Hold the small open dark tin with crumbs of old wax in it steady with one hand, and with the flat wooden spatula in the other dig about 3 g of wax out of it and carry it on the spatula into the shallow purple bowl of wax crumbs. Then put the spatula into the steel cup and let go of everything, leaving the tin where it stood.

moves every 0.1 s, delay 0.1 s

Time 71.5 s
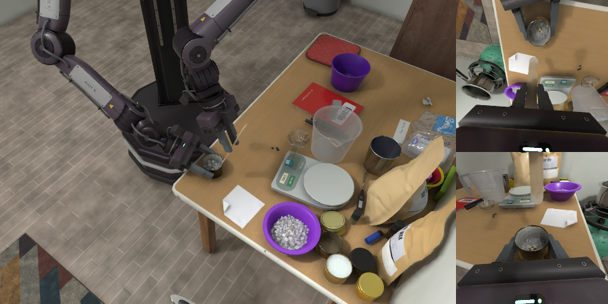C552 R490722411588537471469500405061e376654466 L500688403534589470558505581022e529583454

L484518512499507497500
L492520506499503498500
L499522502500501499500
L501522501
L501521501
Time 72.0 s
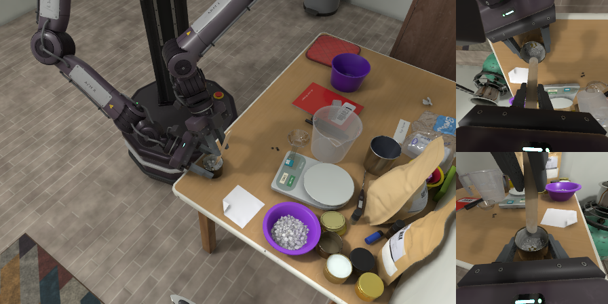C552 R490722411588537471469500405061e376654466 L494700407536587466565503576022e522590452

L501517501e502517500
L500513500501500502500e505515502
L498510501504500508500e513506504
L497507501508500513500e520501506
L499508501512500517500e526504509
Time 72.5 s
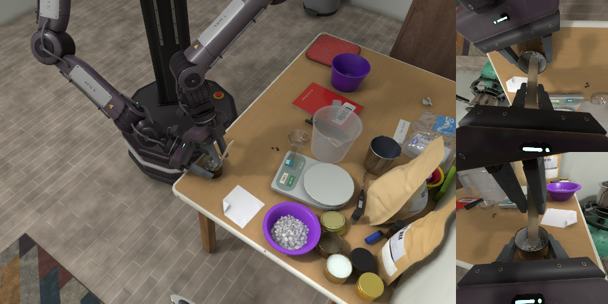C552 R490722411588537471469500405062e376654466 L494708407529591470565504576022e524597452

L500510499514500520500e527506511
L502511499514500521500
L502512500512500519500
L501509500510500516500
L498506502508500512500
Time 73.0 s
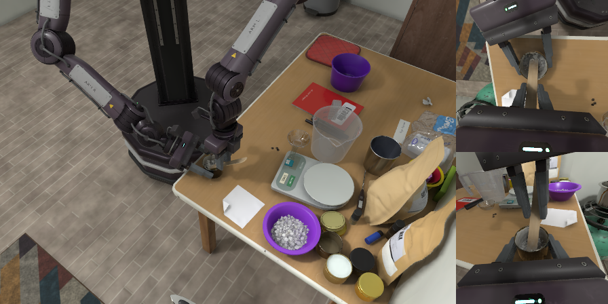C552 R490722411588537471469500405062e376654466 L495713406495600494563508578023e537600458

L499503501505500507500
L500501501503500505500
L501499500505500508500
L503499499508500511500
L504499498509500513500
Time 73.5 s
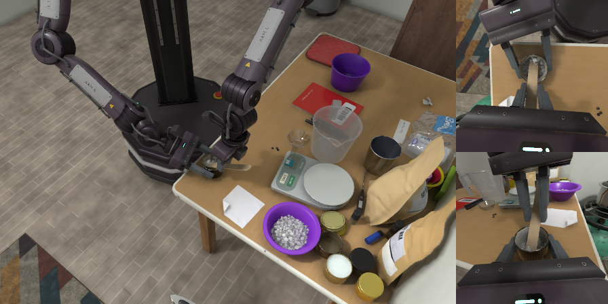C552 R490722411588537471469500405062e376654466 L495714406478597505561510578022e538603459

L504499498509500513500
L504501499509500513500
L503502499509500513500
L503502499509499513500
L503500498508499513500e464526496
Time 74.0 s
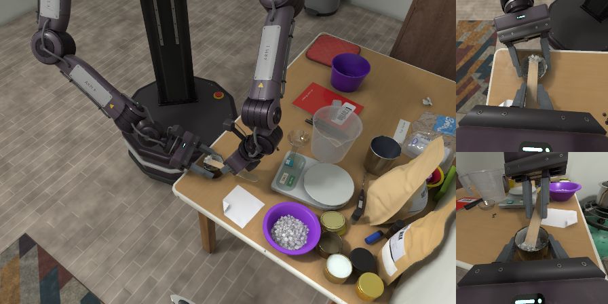C552 R490722411588537471469500405062e376654466 L497715404453586522558511581022e530611457

L504496496507499511500
L505491497505501508500
L504490499503501504500
L504491500
hold
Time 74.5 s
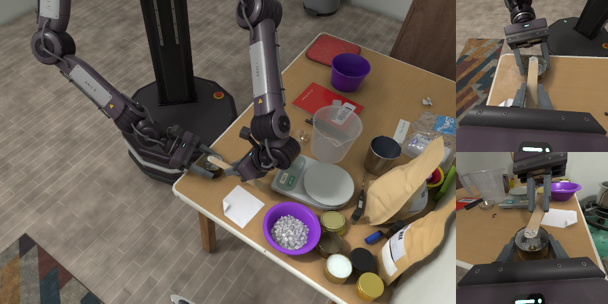C552 R490722411588537471469500405062e376654466 L500713402441575530557512582022e517621456

L501497502500500501500
hold
hold
hold
hold
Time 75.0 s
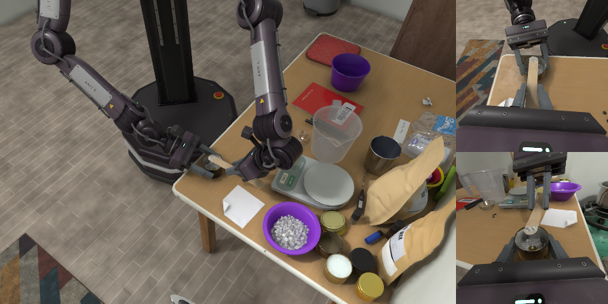C552 R490722411588537471469500405061e376654466 L500712402440574530557512582022e518621457

hold
L499498503
hold
hold
hold
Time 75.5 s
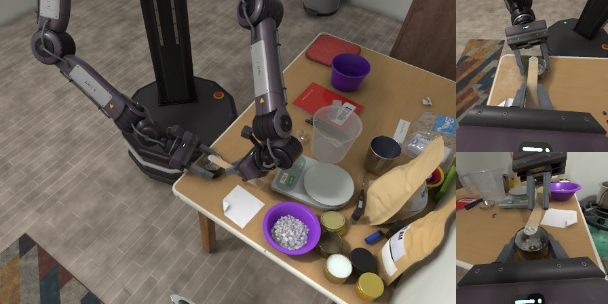C552 R490722411588537471469500405061e376654466 L500712402440574530556512582022e518621456

L501495501500499499500
L503490500499498499500
L506484499499497499500
L508480498499496499500
L510481496498493499500e520483500
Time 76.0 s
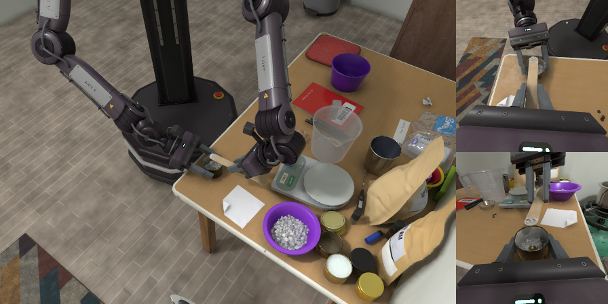C552 R490722411588537471469500405061e376654466 L502707401440576527553512584022e521616455

L512484496499490500500e523487503
L514489495500485500500e524494507
L515494494500481500500e526500511
L516497493499480500500
L517499493499479500500
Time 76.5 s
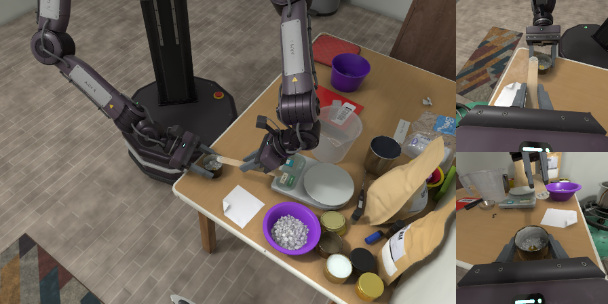C552 R490722411588537471469500405061e375654466 L509702397436576512533513594022e535610459

L518499493500478501500
L518498493500478501500
L518498492500478500500
L519498491499478500500
L519498492499478500500
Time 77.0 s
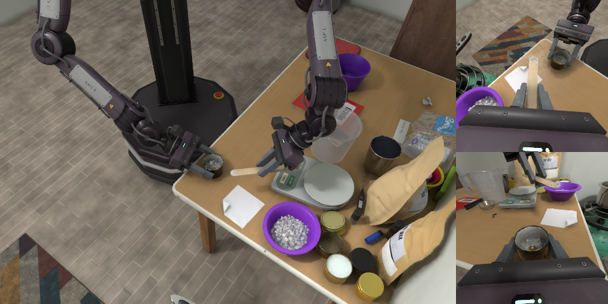C552 R490722411588537471469500405061e375654466 L521701392437576482488513598022e553614472

L519499492500478500500
L519499492500478500500
L519498492499478500500
L520498492499479500500
L520499493500479501500
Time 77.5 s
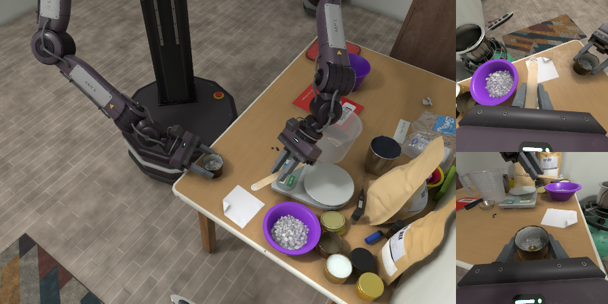C552 R490722411588537471469500405061e376654466 L532701387451576457448514584022e563619487

L520499493500478500500
L521500492500479499500
L521503489503481498500
L519507486505484496500
L515509484507488492500
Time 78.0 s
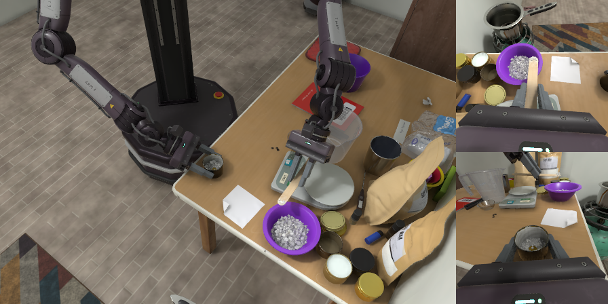C552 R490722411588537471469500405061e376654466 L544702382472578444420513558022e565622492

L513510485509492489500
L507506488509497485500
L502501492509502481500
L499498495509505479500
L498496497508506478500e479489473
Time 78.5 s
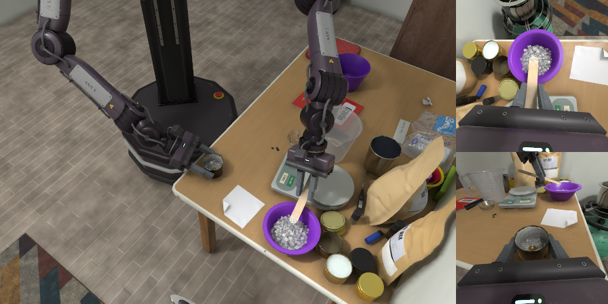C552 R490722411588537471469500405061e376654466 L549706374499590456421526555022e555620478

L498496497508506479500
L499495497507506481500
L498496498505505486500
L498497499503503491500
L499498501502501495500
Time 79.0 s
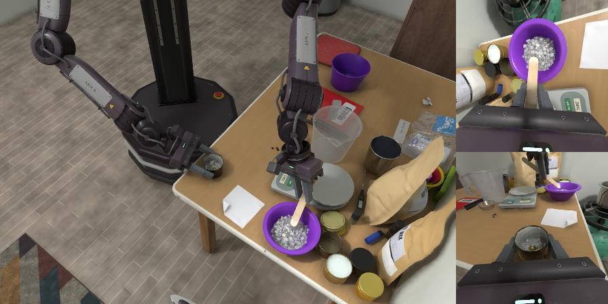C552 R490722411588537471469500405061e376654466 L549705373525591466439542567022e545616467

hold
hold
hold
hold
hold
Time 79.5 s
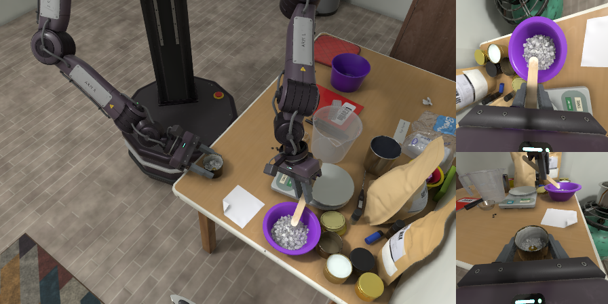C552 R490722411588537471469500405061e376654466 L549704372528590467440543568022e543616465

L499499501
L499500500
hold
hold
L499498501
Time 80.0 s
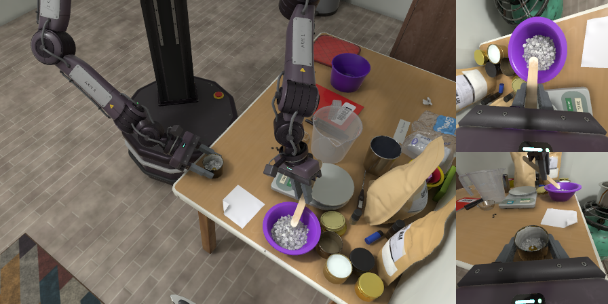C552 R490722411588537471469500405061e376654466 L549705372527590467440543568022e543616465

hold
L499493501501502500500
L499485502503506500500
L494477505506511498500
L485472511509517497500
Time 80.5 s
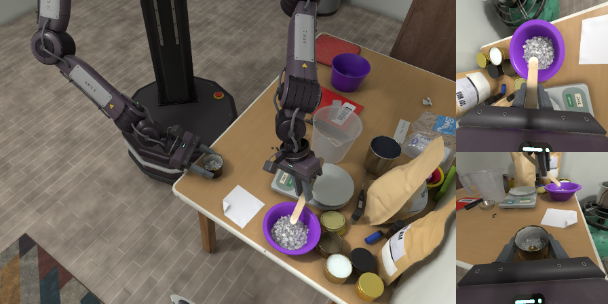C552 R490722411588537471469500405061e376654466 L548700373526591468445541573022e544614465

L476471518511521495500
L469476523512523494500
L465480526512524493500
L462482527512524492500e493486492
L461486527511523491500e489481489
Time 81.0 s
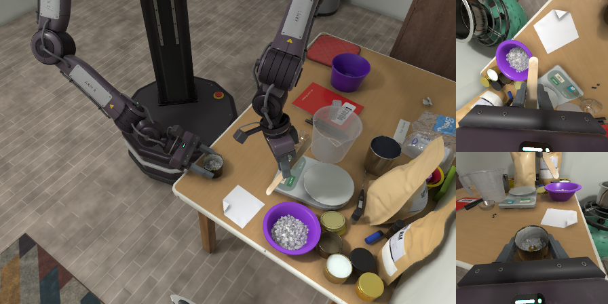C552 R490722411588537471469500405061e376654466 L533687383524594477486527595022e547606465

L459493526509523489500e485478487
L458500527506524488500e479478485
L458503527505524487500e475478484
Re502500499 L459505526504523487500e467478483
L462507525503520488500e465485485
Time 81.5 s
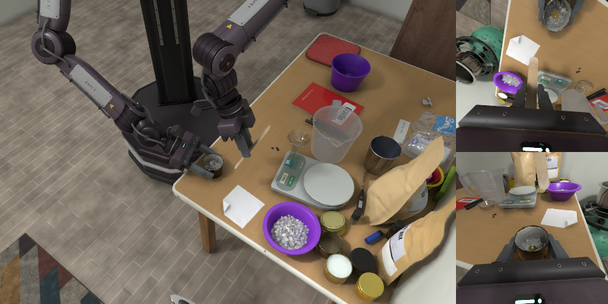C552 R490722411588537471469500405061e376654466 L510686398535590476534511593022e538594458

L468511523501516491500e470497487
L473514520500513493500
L481517515499509495500
L490520508
L496523503500501500500
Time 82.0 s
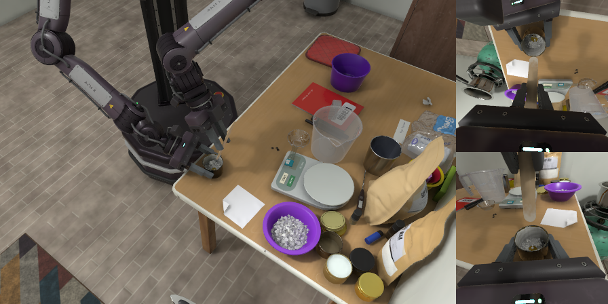C552 R490722411588537471469500405061e376654466 L495694408541585467558503582022e523593452

L500524501500501500500
L501522501
L501518501
L500514501501500503500
L497510500503500507500
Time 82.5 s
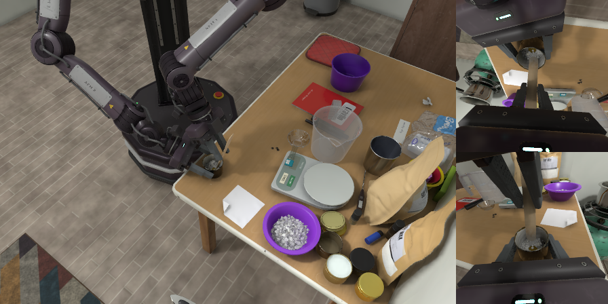C552 R490722411588537471469500405061e376654466 L495706408541585467558503581022e520600452

L497508501507500512500
L498509501510500518500
L501509499511500522500
L503511499512500522500
L502511499511500520500
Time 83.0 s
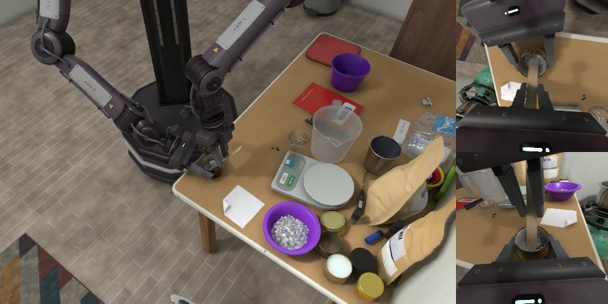C552 R490722411588538471469500405062e376654466 L495711407513597482556507582022e533601456

L500509500509500518500
L499505501506500513500
L499502502504500508500
L500500501504500507500
L502499500505500509500e501501501
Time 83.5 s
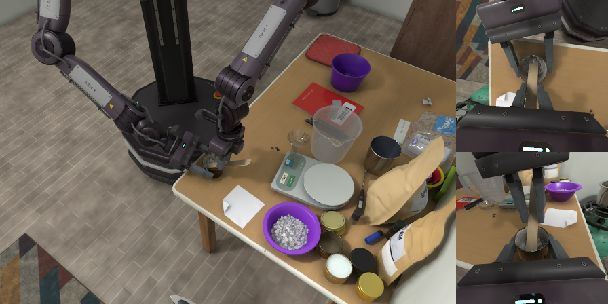C552 R490722411588537471469500405062e376654466 L495714407487599496554511583022e541605461

L503499499506500512500
L504499498508500514500
L504500499508500515500
L503500499508500515500
L503501500508500515500
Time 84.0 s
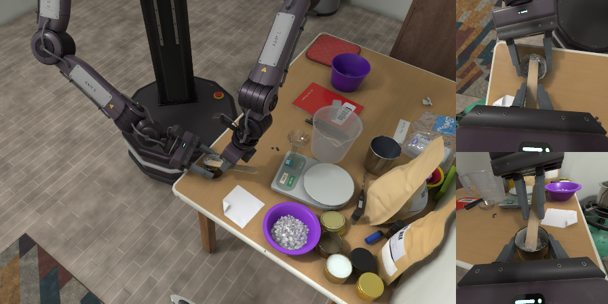C552 R490722411588537471469500405062e376654466 L497715406463593509551513585022e542607462

L503501499508500515500
L504498499507500513500
L505494498506500510500
L505492498504500507500
L504491498501500504500
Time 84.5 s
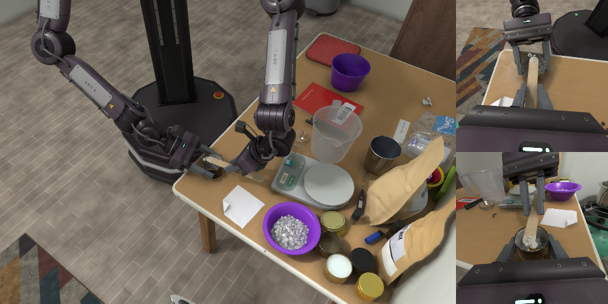C552 R490722411588537471469500405062e376654466 L500714405442579520548513587022e531614458

L503493500
hold
hold
hold
hold
